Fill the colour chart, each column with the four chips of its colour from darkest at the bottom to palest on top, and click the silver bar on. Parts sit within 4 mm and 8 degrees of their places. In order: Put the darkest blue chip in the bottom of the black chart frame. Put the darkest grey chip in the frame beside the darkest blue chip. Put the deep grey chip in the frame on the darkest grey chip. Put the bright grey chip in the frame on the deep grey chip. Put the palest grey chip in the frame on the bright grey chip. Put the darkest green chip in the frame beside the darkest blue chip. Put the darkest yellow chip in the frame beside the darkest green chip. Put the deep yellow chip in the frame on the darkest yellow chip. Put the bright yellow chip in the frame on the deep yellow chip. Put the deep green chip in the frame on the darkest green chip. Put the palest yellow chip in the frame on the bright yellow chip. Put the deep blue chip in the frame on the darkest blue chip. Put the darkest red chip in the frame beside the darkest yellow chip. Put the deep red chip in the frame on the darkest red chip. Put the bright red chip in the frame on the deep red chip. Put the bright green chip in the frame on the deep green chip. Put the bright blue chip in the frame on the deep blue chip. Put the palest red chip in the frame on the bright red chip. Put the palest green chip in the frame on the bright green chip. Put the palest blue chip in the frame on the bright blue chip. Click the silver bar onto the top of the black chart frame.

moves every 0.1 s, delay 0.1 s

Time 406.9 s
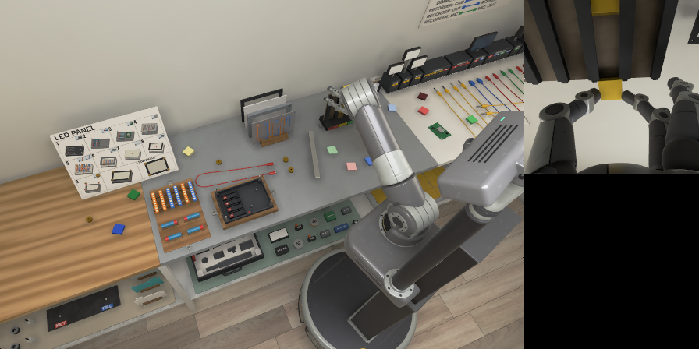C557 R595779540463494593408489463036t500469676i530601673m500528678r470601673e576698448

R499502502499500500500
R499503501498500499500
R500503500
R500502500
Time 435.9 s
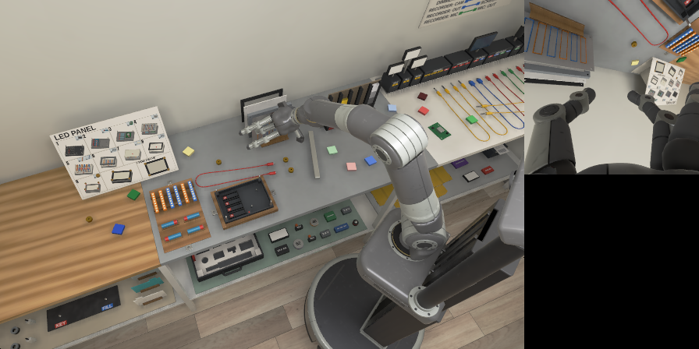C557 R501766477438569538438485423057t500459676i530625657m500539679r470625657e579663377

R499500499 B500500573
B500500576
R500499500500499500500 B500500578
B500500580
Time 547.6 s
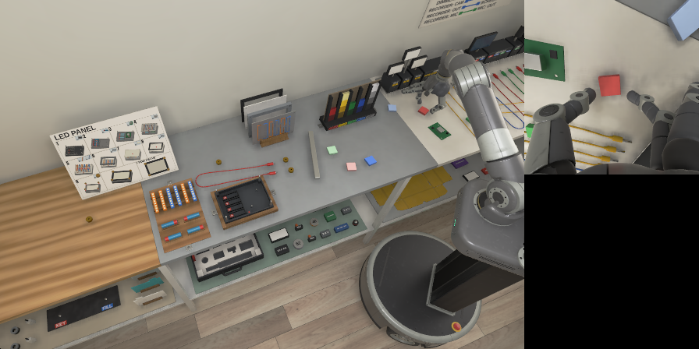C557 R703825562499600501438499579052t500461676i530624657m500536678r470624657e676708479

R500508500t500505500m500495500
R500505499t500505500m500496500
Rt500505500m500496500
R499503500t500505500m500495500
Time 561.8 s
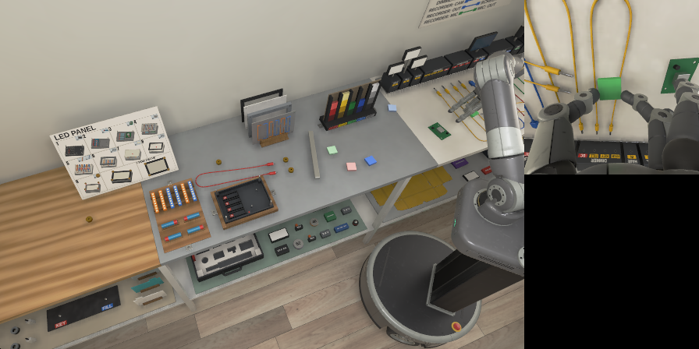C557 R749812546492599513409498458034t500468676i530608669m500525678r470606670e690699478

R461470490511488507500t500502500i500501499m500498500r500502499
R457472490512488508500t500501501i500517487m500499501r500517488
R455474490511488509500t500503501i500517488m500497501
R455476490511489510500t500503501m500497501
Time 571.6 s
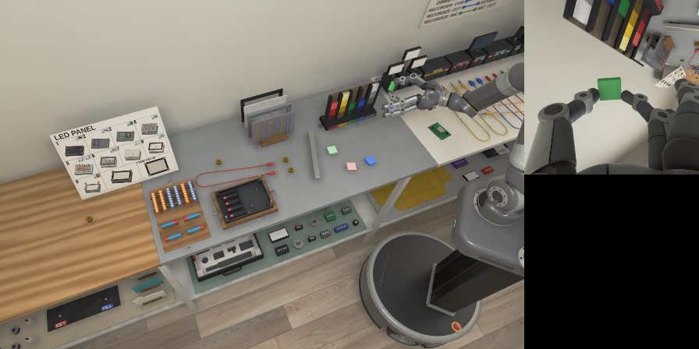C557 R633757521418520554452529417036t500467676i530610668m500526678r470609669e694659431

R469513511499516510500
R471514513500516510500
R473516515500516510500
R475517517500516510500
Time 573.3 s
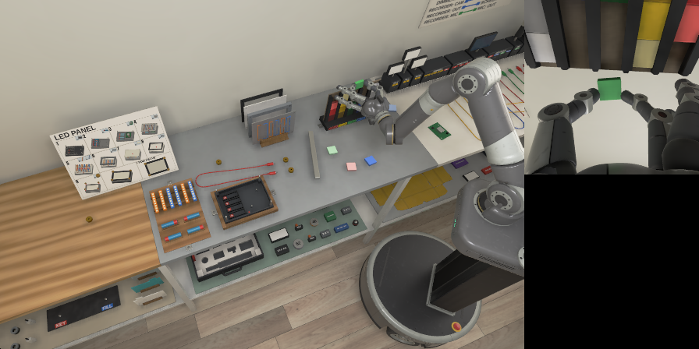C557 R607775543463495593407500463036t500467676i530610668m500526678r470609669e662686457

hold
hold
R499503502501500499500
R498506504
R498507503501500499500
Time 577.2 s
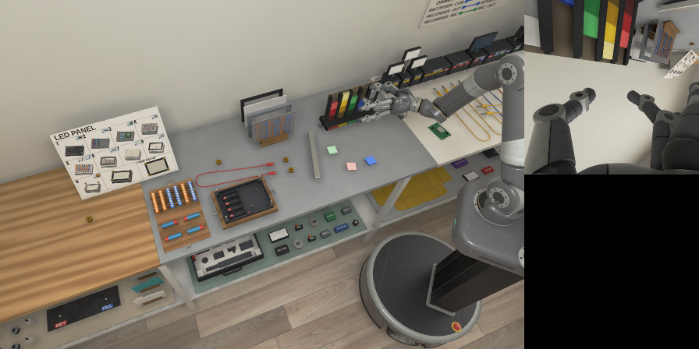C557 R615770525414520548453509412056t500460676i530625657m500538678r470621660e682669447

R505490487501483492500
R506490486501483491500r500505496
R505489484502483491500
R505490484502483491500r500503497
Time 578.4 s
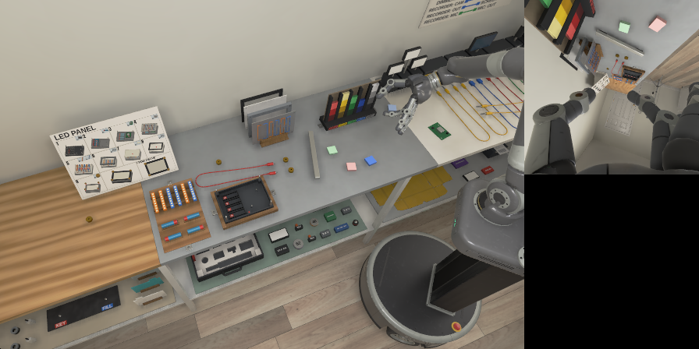C557 R622758500418557489530526408056t500460676i530625657m500538678r470625656e689659431

R500512473507488487500
R499522477508490486500
R498530481508493485500
R497535485507495483500
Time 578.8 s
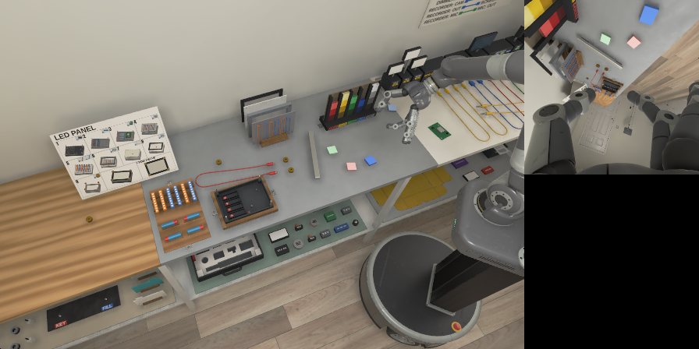C557 R623766488433573484550528418056t500460676i530625657m500538678r470625656e689656423

R497538489507499482500
R497540491507502482500
R497539492506504483500
R497538494505507483500
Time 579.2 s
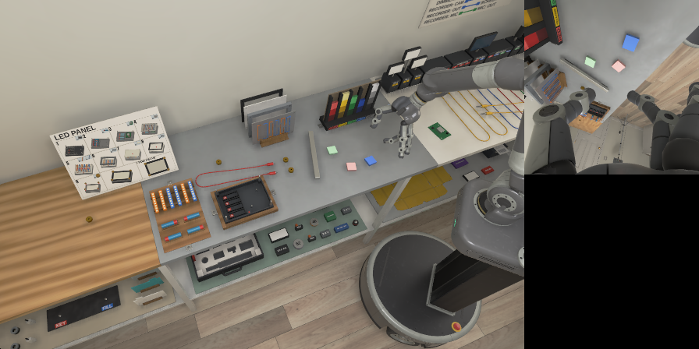C557 R622783483454589492558522421056t500460676i530625657m500538678r470625656e684657421

R497536497504509483500
R498535497503510483500
R498534498501511484500
R497533498500512485500
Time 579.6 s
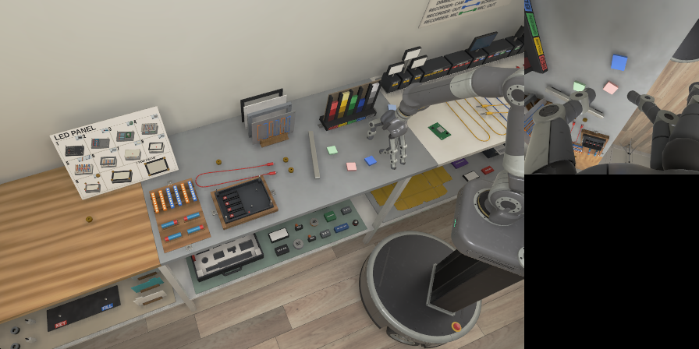C557 R622800482477597500551513415056t500460676i530625657m500538678r470625656e673660422

R498530499499511486500
R498526499499510489500
R499521500498508492500
R500517500498506494500
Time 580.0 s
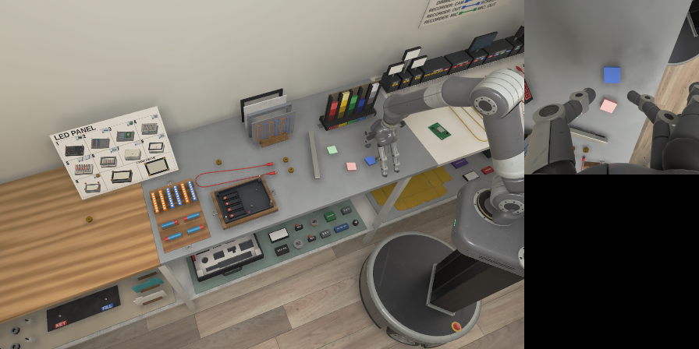C557 R621812482495600501539502408056t500460676i530625657m500538678r470625656e656668423

R500511500499503496500
R500506500500501498500
R500502500500501499500
R500501500
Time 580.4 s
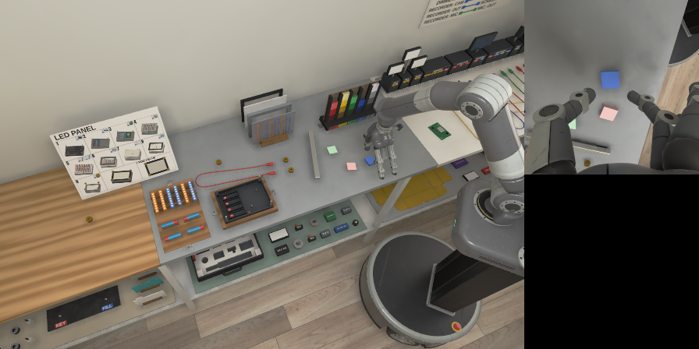C557 R621816482501600499534499406056t500460676i530625657m500538678r470625656e649673424

hold
hold
hold
R500506500500501500500
R500513501500503500500
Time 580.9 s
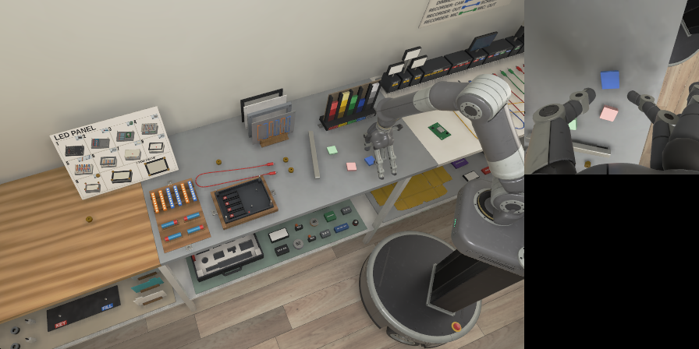C557 R621817482501600499534499406056t500460676i530625657m500538678r470625656e649673423

R500519501500503500500e495509511
R501521501500503501500t500504500m500495500e495510512
R501517500t500505500m500494500e494509508
R500513499500501500500t500505500e495506506
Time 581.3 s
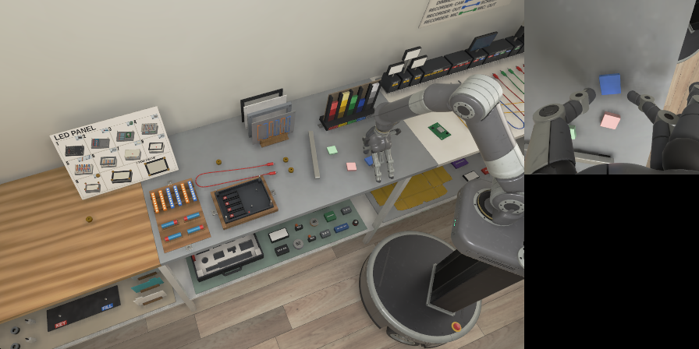C557 R621824482500600499530499405055t500460676i530625657m500538678r470625656e646677427

R500508500t500505500m500494500e497504505
R500505500t500505500m500494500
R501503500t500505500m500494500
R501503499t500505500m500494500
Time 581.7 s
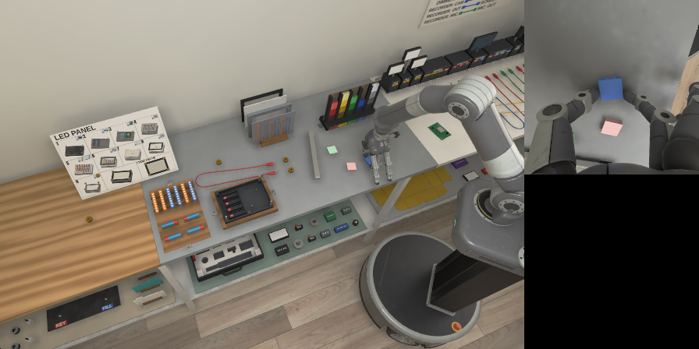C557 R621828482500600499529499404042t500465676i530625657m500530678r470625656e644679429

Rt500505500m500494500
Rt500502499m500497499r500499501
Rt500504499i500496503m500493498r500496504
Rt500505498i500493506m500492497r500493506
Rt500506499i500492506r500493506
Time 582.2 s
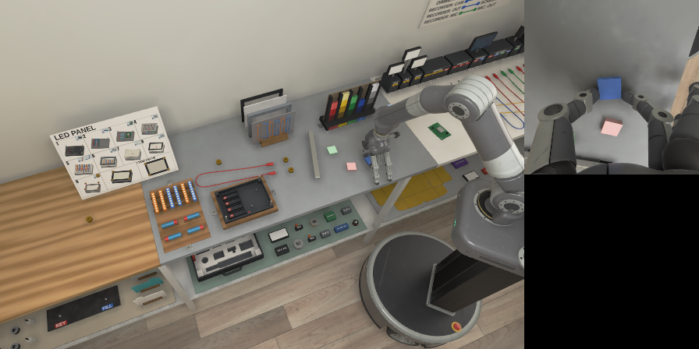C557 R621828482500600500529500404037t500467676i530624657m500527678r470624657e644679429

Ri500492506r500492506
R501502499t500505499i500492506r500492506
R501497499500500500500i500493505m500494499r500492506
R501490499500499502500t500504499i500494504m500495499r500492505
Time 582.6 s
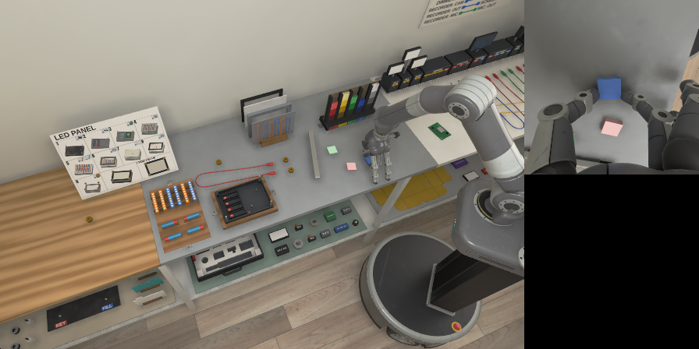C557 R621828482500600500529500404036t500467676i530614665m500526678r470615665e644679429

R501479500501498505500i500494504r500496503
R502470500503498508500r500498501
R503463500504497512500i500498501m500495499r500499500
R503459501505497515500i500501500r500501499
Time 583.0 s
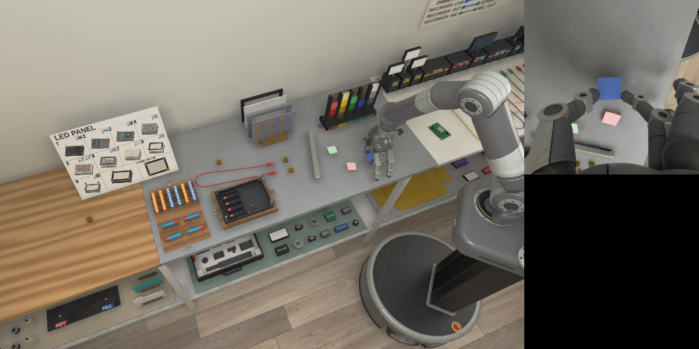C557 R621820482493600502531504405036t500467676i530607670m500526678r470609669e652672426

R505456503504497516500i500502499r500501499
R505455504503498518500
R505454505503499519500i500501499
R506453506502500519500r500501499
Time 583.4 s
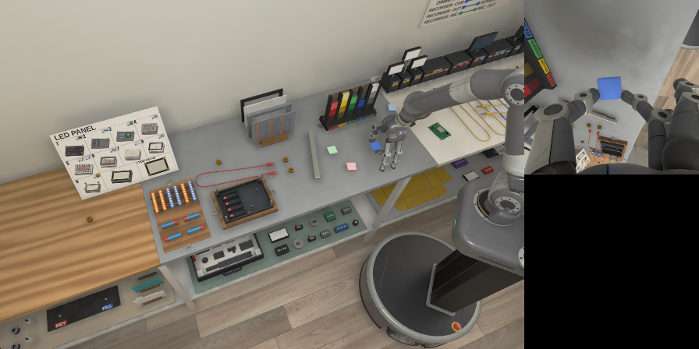C557 R623801483469595508532519407036t500467676i530608669m500527678r470609669e675659422

R506454507501501519500
R506456509501502519500i500501499
R507458511500504519500
R508459513499506518500
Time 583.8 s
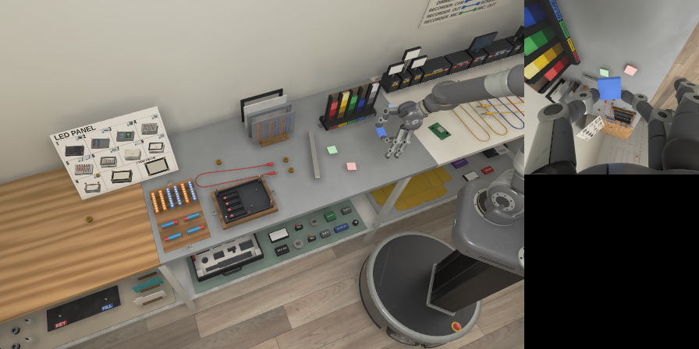C557 R625780486444582512523530407036t500467676i530609668m500527678r470609668e692654414

R508462516499508518500
R507466519499509517500
R507471523499510516500
R506477527499511516500
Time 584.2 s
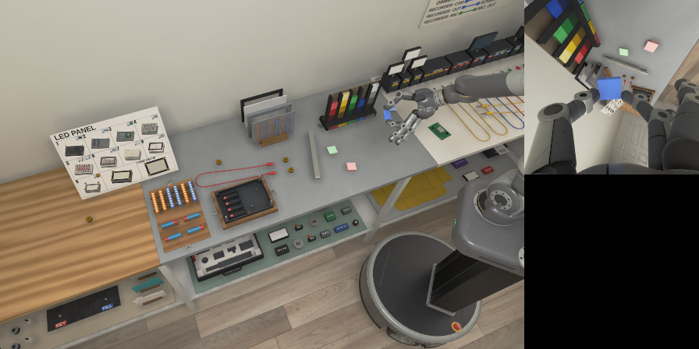C557 R628763493426565519504533406036t500467676i530610668m500527678r470609668e698652409

R504485530500512516500
R502493532500513515500
R500500532500514514500
R498505531501514513500
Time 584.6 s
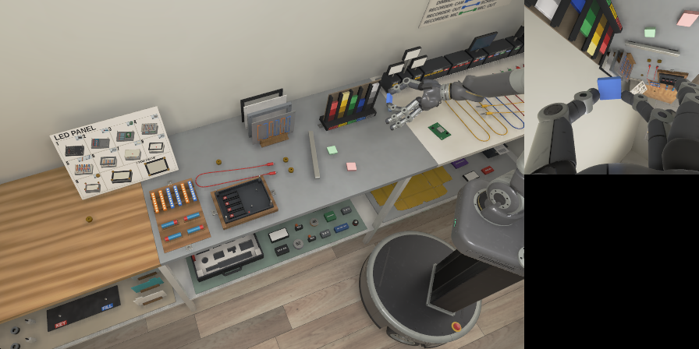C557 R629755506418547533480530407036t500467676i530610668m500527678r470609668e697653413

R496509529501514513500
R495512527501515513500
R494514526502516512500
R494514524502516512500
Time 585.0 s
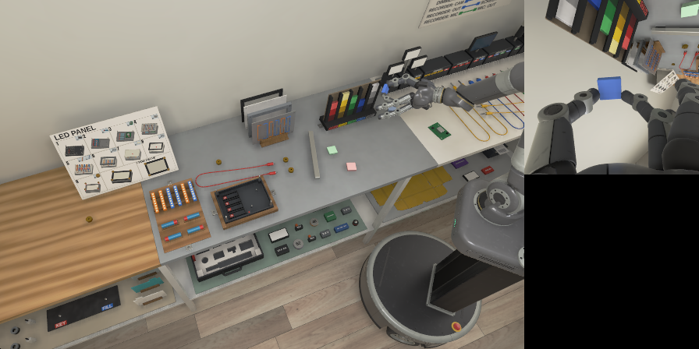C557 R628757520420531551455524414036t500467676i530610668m500527678r470609668e691657425

R493515523502516512500
R492516523502516511500
R491516522503516511500
R490516521503516511500
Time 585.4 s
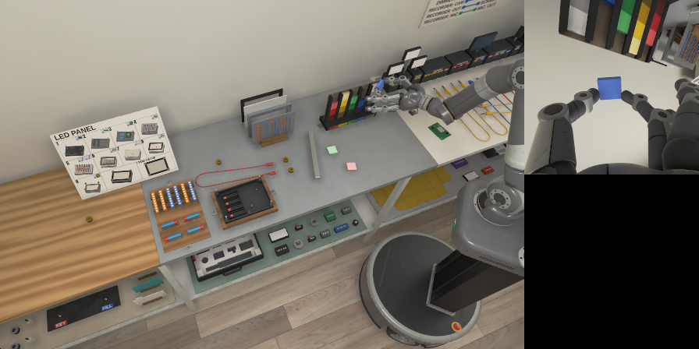C557 R626763531430517569433517428036t500467676i530610668m500527678r470609668e683664438

R490516521503516510500e478526530
R490515520504516510500e478528528
R491514518504515509500
R491514515503512508500
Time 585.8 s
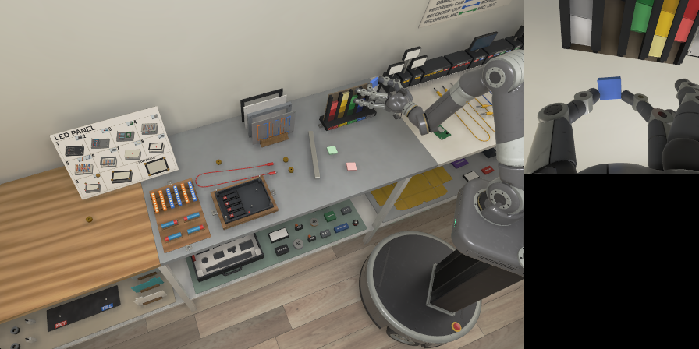C557 R622769540447504585416508447036t500467676i530610668m500527678r470609668e674674450

R492511512503509506500
R493509510502507504500
R495506507501505503500
R497504503501503502500
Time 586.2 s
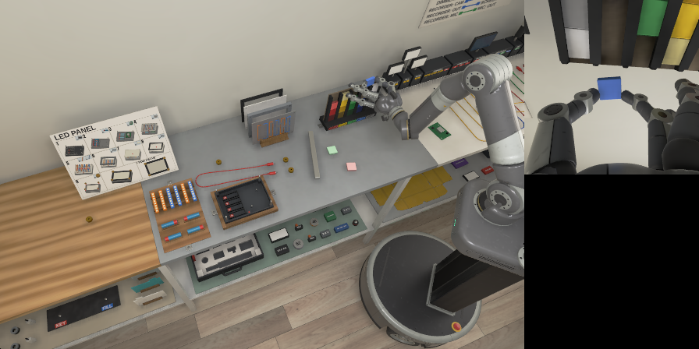C557 R619773547460496592408502460036t500467676i530610668m500527678r470609668e667683457

R499502501
hold
hold
hold
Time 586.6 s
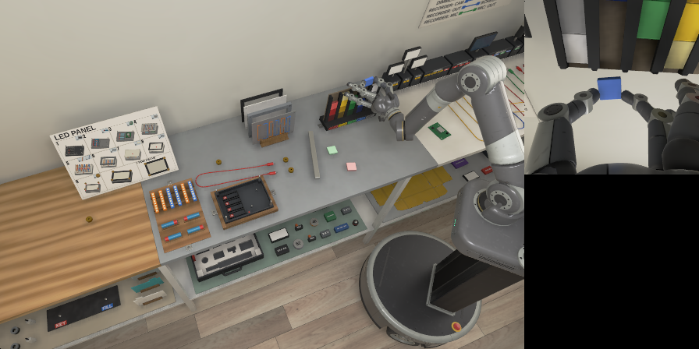C557 R619774548463495593407500463036t500467676i530610668m500527678r470609668e665685458

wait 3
R499503503
R499506505501500499500
R499507503
R499506501
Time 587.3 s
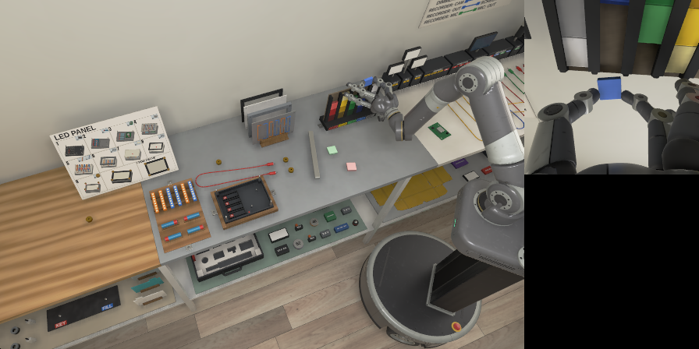C557 R618776549463494593407502463036t500467676i530610668m500527678r470609668e664686459

R499503499500500501500
R499501499499500503500
R500501501497499508500
R502501502495499511500
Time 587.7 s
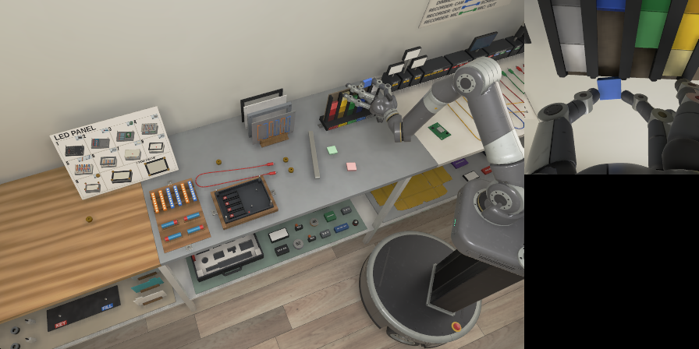C557 R618777549463494593407498463036t500467676i530610668m500526678r470609668e664688460

R502501502497499508500
R500501502499500503500
R499503502499500500500
R500503501498500499500
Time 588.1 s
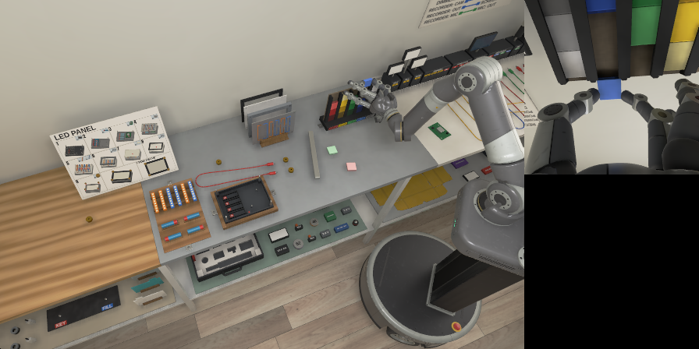C557 R618778550463494593408487463036t500467676i530610668m500526678r470609668e665688461

R500502500
hold
hold
hold
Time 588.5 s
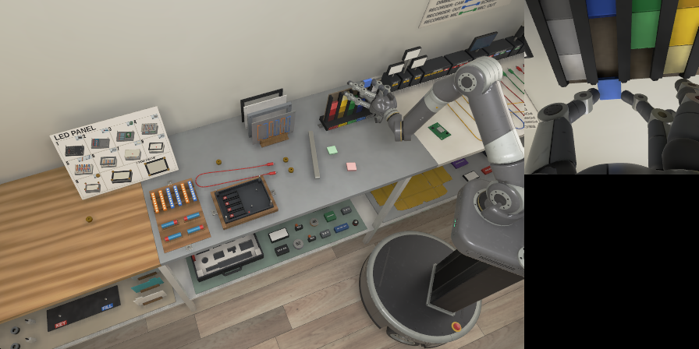C557 R618779550463496593408488463036t500467676i530610668m500526678r470609668e665688461

hold
R500501500
R500503500t500502500m500496499r500501500
Rt500501500m500499500r500501500
R500501500t500499500m500501500r500499500
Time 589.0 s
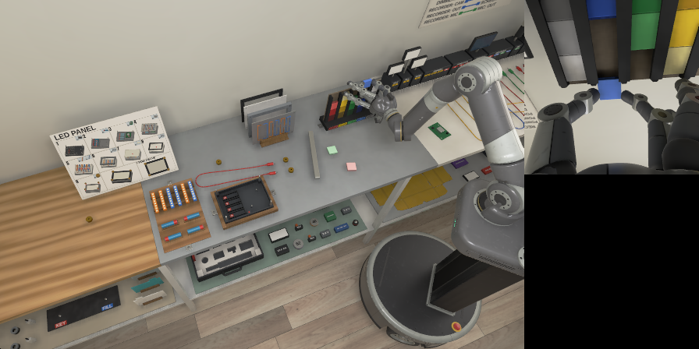C557 R618780550463496593408488463036t500467676i530610668m500526678r470610668e665689462

Rt500498500m500502500r500499500
R500500499t500497500m500504500
R503497493499497499500t500495500m500505500
R506493486498494497500t500492500i500507495m500510500r500507495e513485493
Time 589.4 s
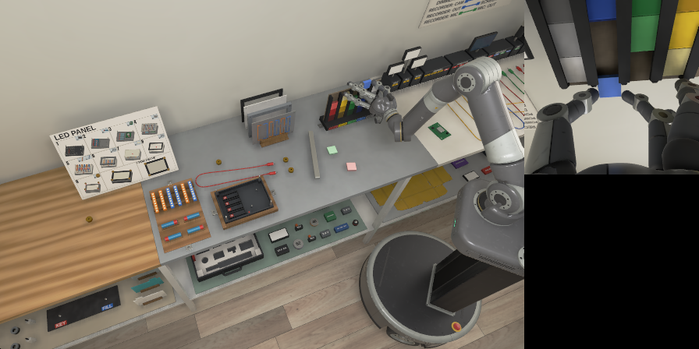C557 R618780550463496593408487463040t500465676i530610668m500529678r470609668e665689462

R508490483498490496500t500496500i500510493r500510494
R508490484498486495500i500512492r500509494
R507490484497484494500t500499500r500508494
R507490483496483493500i500505496r500504496
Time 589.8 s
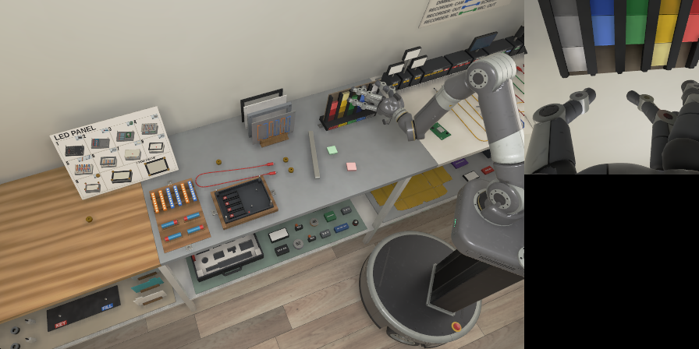C557 R621776543450501587414492450055t500460676i530619661m500538679r470620661e672681458

R507490483497483493500r500505496
R506490484497482492500r500505496
R505490484497482492500i500501499
R506490483498483492500i500501499r500503497
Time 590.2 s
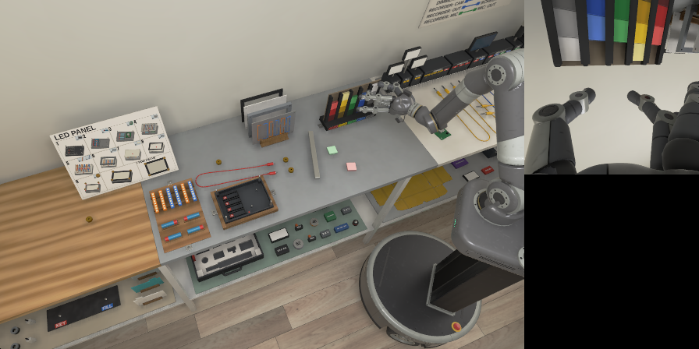C557 R623772535430511571429497430056t500459676i530624658m500539679r470621660e679673451

R505489482498483492500r500502498
R504489482498482491500
R504489482499483491500
R503489482499483491500
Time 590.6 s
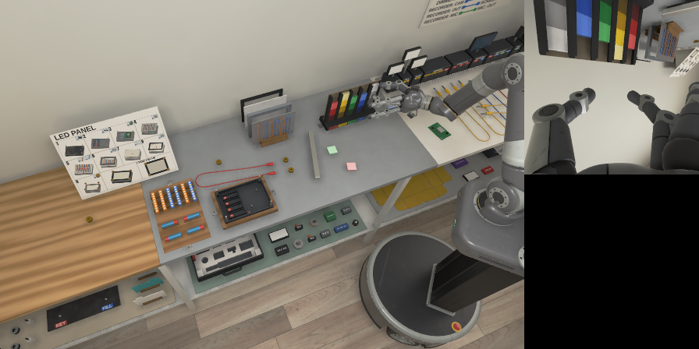C557 R625768527417522551449503414056t500459676i530625657m500539679r470624657e685666444

R501489480499483490500
R500489479500483490500
R498488479501483490500
R497488478501483490500
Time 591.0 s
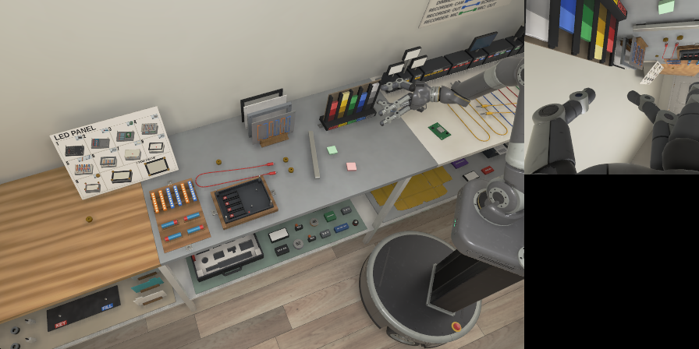C557 R626764517411535529472509404056t500459676i530625657m500539679r470625657e689662436

R495489476501484489500
R493490474502485488500
R489491473502485488500
R486494472502486488500
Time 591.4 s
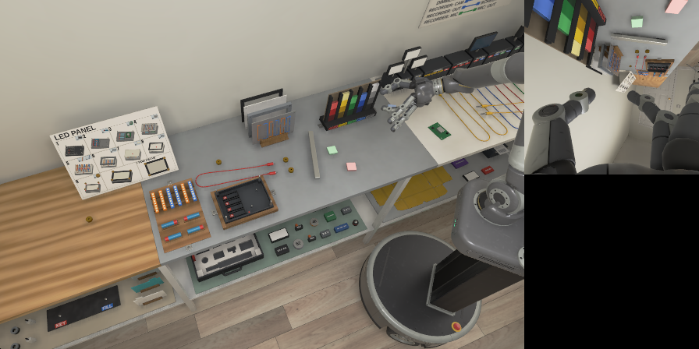C557 R624759506413549509497514401056t500459676i530625657m500539679r470625657e690658428

R482499470503487487500
R479503468504488485500
R475511469505490484500
R473520471505493483500
